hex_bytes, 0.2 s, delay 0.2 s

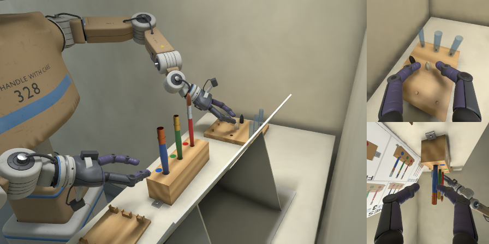R -130 372 496, 75 41 53, -58 0 82, 36, tips 0 -26 146, 0 26 147. L 137 446 855, 81 58 -9, -11 0 -99, 31, tips 0 25 146, 0 -23 147. Base. Camera 509, -3 47 88, 100 7 0

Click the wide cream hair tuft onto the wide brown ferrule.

800800800800800800B7C8008008008008008007D7801843800800800E4A8007CB80680082380D800800800
